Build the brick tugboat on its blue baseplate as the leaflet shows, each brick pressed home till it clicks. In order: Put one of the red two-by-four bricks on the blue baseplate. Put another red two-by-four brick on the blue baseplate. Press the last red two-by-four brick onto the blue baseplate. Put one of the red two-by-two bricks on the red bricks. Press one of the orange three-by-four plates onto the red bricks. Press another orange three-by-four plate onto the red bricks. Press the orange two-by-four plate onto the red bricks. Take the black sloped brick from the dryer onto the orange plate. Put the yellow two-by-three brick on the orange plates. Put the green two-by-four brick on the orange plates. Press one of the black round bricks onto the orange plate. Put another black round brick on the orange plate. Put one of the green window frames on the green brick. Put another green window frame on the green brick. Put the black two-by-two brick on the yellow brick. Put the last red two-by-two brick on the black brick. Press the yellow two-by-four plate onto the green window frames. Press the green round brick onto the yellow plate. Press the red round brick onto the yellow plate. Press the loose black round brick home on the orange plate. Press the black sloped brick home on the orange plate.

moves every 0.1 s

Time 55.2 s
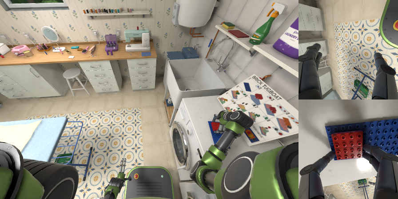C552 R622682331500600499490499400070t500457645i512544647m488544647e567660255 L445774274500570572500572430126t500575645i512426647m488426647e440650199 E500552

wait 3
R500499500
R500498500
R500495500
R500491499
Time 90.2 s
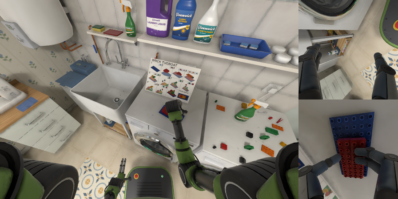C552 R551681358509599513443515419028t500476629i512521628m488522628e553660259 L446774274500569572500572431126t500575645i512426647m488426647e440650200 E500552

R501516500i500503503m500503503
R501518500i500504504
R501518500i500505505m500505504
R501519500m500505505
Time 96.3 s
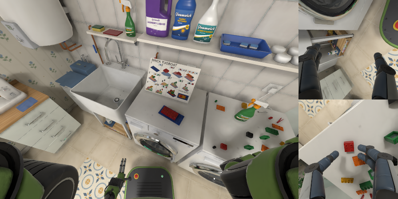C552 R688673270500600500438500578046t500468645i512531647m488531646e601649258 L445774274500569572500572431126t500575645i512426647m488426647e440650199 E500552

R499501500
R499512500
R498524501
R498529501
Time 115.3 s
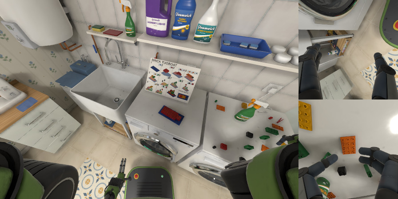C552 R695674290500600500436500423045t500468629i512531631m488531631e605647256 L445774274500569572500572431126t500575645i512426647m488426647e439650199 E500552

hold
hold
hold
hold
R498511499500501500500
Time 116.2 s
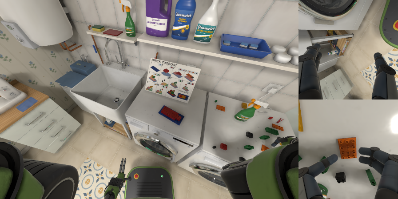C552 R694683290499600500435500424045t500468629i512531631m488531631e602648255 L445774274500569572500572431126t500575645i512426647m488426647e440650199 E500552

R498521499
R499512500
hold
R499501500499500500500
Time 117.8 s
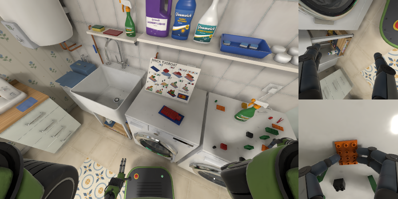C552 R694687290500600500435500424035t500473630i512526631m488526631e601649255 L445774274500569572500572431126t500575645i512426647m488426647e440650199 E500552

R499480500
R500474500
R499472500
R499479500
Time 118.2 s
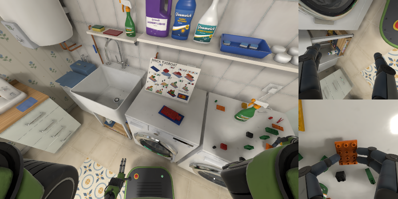C552 R694679290500600500435500424035t500473630i512526631m488526631e602648255 L445774274500569572500572431126t500575645i512426647m488426647e440650199 E500552

hold
R499496500
hold
hold
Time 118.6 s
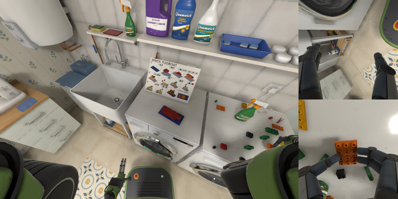C552 R694678290500600500435499424035t500473630i512526631m488526631e603648256 L445774274500569572500572431126t500575645i512426647m488426647e440650199 E500552

R485495508
R469490517500499500500
R451487528500494500500
R440487534500489500500
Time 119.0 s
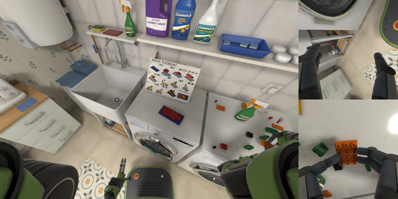C552 R683675296500600500438500422035t500473630i512526631m488526631e598650257 L445774274500569572500572431126t500575645i512426647m488426647e439650199 E500552

R433488538500485500500
R430489540500482500500
R428490540501479500500
R427491539501477501500
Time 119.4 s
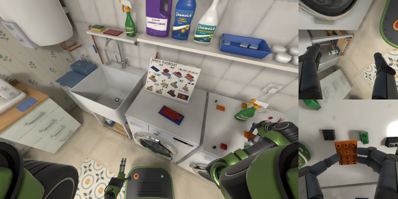C552 R660671309501600500456500410035t500473630i512526631m488526631e586655258 L445774274500570572500572430126t500575645i512426647m488426647e440650199 E500552

R426492538501476501500
R426493537500475501500
R425494537500474501500
R425495536500473501500
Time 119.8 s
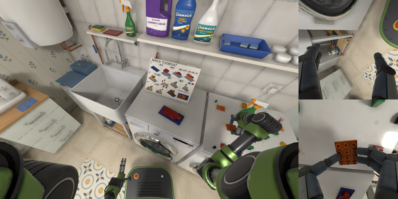C552 R635669322501600500484500401035t500473630i512526631m488526631e576658258 L445774274500570572500572430126t500575645i512426647m488426647e440650199 E500552

R424496535501472501500
R424497534501472501500
R423498533501472501500
R423499533501472501500
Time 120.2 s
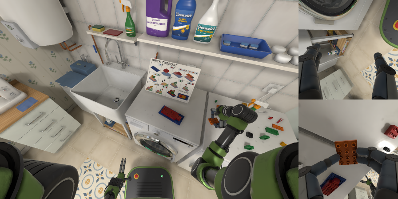C552 R610668334501600501516501401035t500473630i512526631m488526631e569659259 L445774274500570572500572430126t500575645i512426647m488426647e440650199 E500552

R423500532501472501500
R423500532501472501500
R423500532500472501500
R423500532500473501500
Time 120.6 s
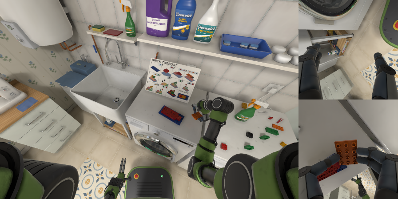C552 R584668344501600501547500412035t500473630i512526631m488526631e564660261 L446774274500570572500572430126t500575645i512426647m488426647e440650199 E500552

R423500532501474501500
R423501532501476501500
R423501532501478501500
R423501532501479501500
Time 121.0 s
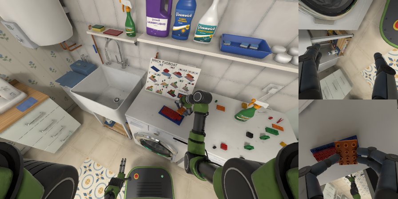C552 R558669355501600501569500428035t500473630i512526631m488526631e560658268 L446774274500570572500572430126t500575645i512426647m488426647e440650199 E500552

R427504530501481502500
R435508527501484502500
R450517521500490501500
R465523514
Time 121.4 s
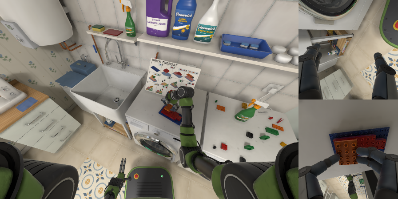C552 R537672364500600501580501441035t500473630i512526631m488526631e555656276 L446774273500570572500572430126t500575645i512426647m488426647e440650199 E500552

R481520507501498501500
R492510503501499501500
hold
hold
hold
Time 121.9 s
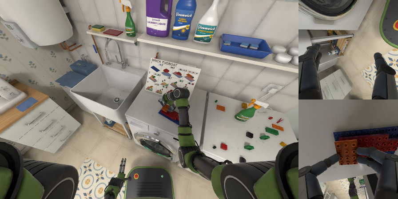C552 R534676365499600501581502442035t500473630i512526631m488526631e554656276 L446774274500570572500572430126t500575645i512426647m488426647e440650199 E500552

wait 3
R501500498
hold
R501499499
hold
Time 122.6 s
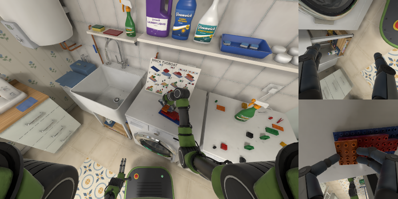C552 R534676365499600501581502442035t500473630i512526631m488526631e554656275 L446774274500570572500572430126t500575645i512426647m488426647e440650199 E500552

hold
R500507498
R501514497
R501514497
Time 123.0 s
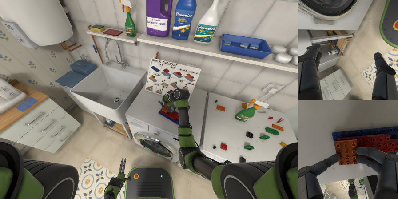C552 R534679365499600501581502442035t500473630i512526631m488526631e554656275 L446774273500570572500572430126t500575645i512426647m488426647e440650199 E500552

hold
R500501499
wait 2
R500500499
R500500499500501501500
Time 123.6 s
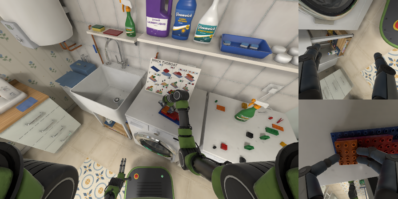C552 R534680365499600501581502442035t500473630i512526631m488526631e554656274 L446774274500570572500572430126t500575645i512426647m488426647e440650199 E500552

R500502499
R500502499
R500503499
R500502499
R500502499
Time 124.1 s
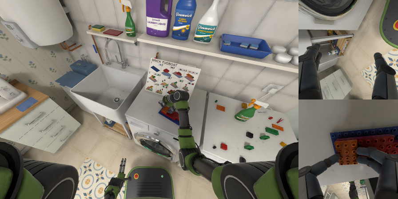C552 R534681365498600502581502441035t500473630i512526631m488526631e554657273 L446774274500570572500572430126t500575645i512426647m488426647e440650199 E500552

hold
R500502499
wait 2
R500501499t500502499i500499500m500499500
R500500499t500500501i500499500m500499500
R500499499t500498500i500502500m500502500
R500498499t500497500i500503500m500503500
R500495499t500495500i500505500m500505500
R499492500
R495491503501500501500
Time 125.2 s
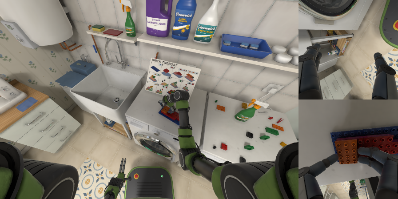C552 R534680365498600501581502441043t500469630i512530631m488530631e554656273 L446774274500570572500572430126t500575645i512426647m488426647e440650199 E500552

R490493507502499503500
R485495510503499504500
R484498511503499504500
R488501508
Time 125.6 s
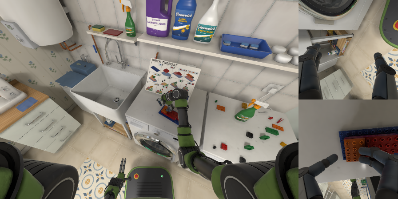C552 R530678368494600504581507442045t500468630i512531631m488531631e553656276 L446774273500570572500572430126t500575645i512426647m488426647e440650199 E500552

R494504504
R498505501
R500506499
R500508499
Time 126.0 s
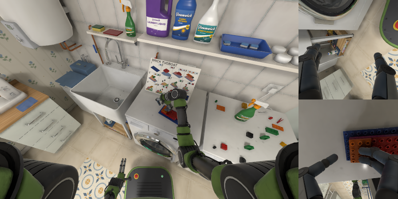C552 R528679369494600505581508442045t500468630i512530630m488530630e553656276 L446774274500570572500572430126t500575645i512426647m488426647e440650199 E500552

R500511499
R500513499
R500515499
R500517499500500501500i500502503
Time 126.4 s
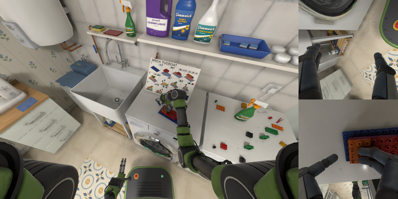C552 R529680370494600505581508442044t500468630i512529628m488529628e553656277 L446774274500569572500572431126t500575645i512426647m488426647e440651200 E500552

R499519499m500502504
R499522500i500503505m500503505
R499524500i500504506m500504506
Ri500504507m500504507
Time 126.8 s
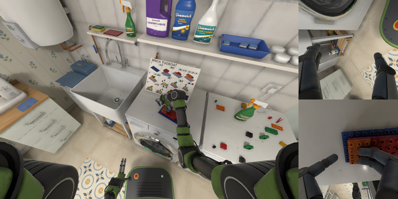C552 R529681370495600505581507442043t500468630i512529627m488529626e553656277 L446774275500569572500572431126t500575645i512426647m488426647e440651201 E500552

Ri500505508m500505508
R499517499m500506509
R499512500i500506509
R499508499i500507509m500507509
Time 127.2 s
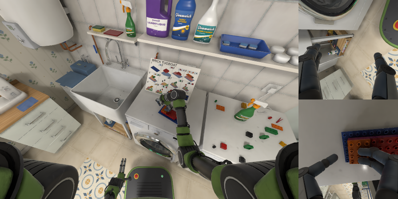C552 R529681370495600505581507442043t500468630i512528628m488528628e553656277 L446774275500569572500572431126t500575645i512426647m488426647e440651201 E500552

R499505499m500508509
R500502499i500507507
R500500499i500507506
R501499498i500507504m500507504
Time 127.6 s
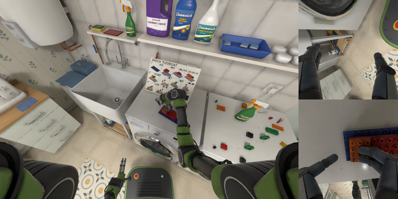C552 R528679370494600505581507442045t500468630i512531634m488531634e553655277 L446774274500569572500572431126t500575645i512426647m488426647e440650199 E500552

R501498498
R502495498i500505501m500505501
R501490498i500503500m500503500
R501484498i500500498m500500498
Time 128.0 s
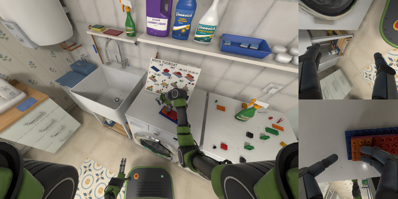C552 R529677369494600505581508442050t500468630i512536636m488536636e553655276 L446774273500570572500572430126t500575645i512426647m488426647e440650199 E500552

R500480499i500496496m500496496
R500485499i500495496m500495496
R500491499i500496497
hold
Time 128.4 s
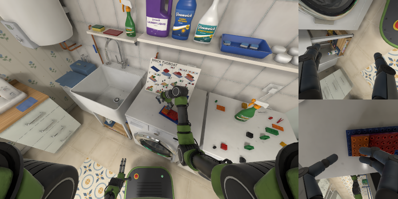C552 R529672369493600505581508442046t500468630i512531631m488531631e553655278 L446774273500570572500572430126t500575645i512426647m488426647e440650199 E500552

Rm500499499
hold
R502498499
R512488500
R525478500500502500500
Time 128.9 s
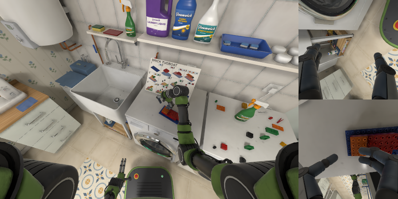C552 R530670369493600505581508442045t500468630i512531631m488530630e553655278 L446774274500570572500572430126t500575645i512426647m488426647e440650199 E500552

R547478501500508500500
R565485501500515499500
R578495501499521499500
R583500501499526499500
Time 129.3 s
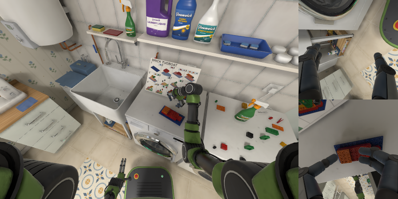C552 R552666370494600506570508429045t500468630i512531631m488530630e559654280 L446774273500570572500572430126t500575645i512426647m488426647e440650199 E500552

R584502502498529499500
R584503502498531498500
R584502502498533498500
R585503502498535498500
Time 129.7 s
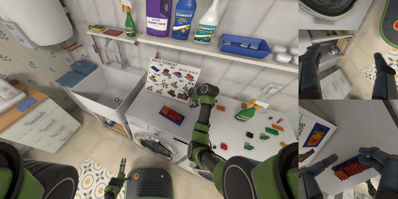C552 R581667371497600505539505408045t500468630i512531631m488530630e566654280 L446774273500570572500572430126t500575645i512426647m488426647e440650199 E500552

R585503502498535499500
R585503502498535499500
R584502502498534499500
R584502502498534499500
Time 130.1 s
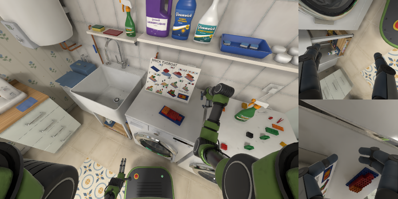C552 R609668372498600502499502400045t500468630i512531631m488530630e574651283 L445774273500570572500572430126t500575645i512426647m488426647e440650199 E500552

R584502502498532499500
R584502503498530499500
R580503503499525499500
R573504502499521499500
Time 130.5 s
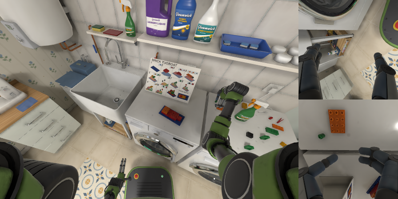C552 R637669373498600500466500406045t500468630i512531631m488530630e586644288 L445774273500570572500572430126t500575645i512426647m488426647e440650199 E500552

R560509501500514499500
R546512501
R527511501
hold
